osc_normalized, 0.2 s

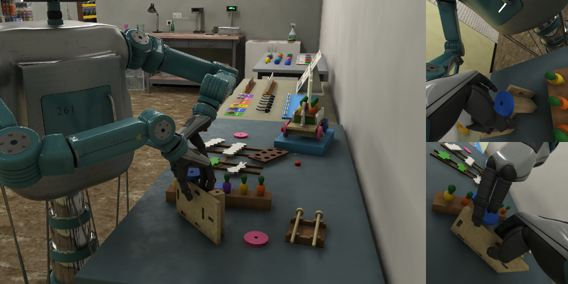R 427 117 947, 3 0 -100, 22 98 1, 18, tips 15 30 124, 24 63 125, 6 63 125. L 371 158 987, 29 -7 -95, 24 97 0, 48, tips 15 -4 124, 15 -89 125, 6 -43 74. Base. Camera 1097 -558 1403, -64 70 -32, 74 67 0

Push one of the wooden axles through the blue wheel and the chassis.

[0.000, 0.000, 0.000, 0.000, 0.000, 0.000, 0.62, 0.000, 0.000, 0.000, 0.000, 0.000, 0.000, 0.000, 0.000, 0.000, -0.037, 0.006, 0.135, 0.000, 0.000, 0.000, 0.00, 0.000, 0.000, 0.000, 0.000, 0.000, 0.000, 0.000, 0.000, 0.000, 0.000, 0.000, 0.000]
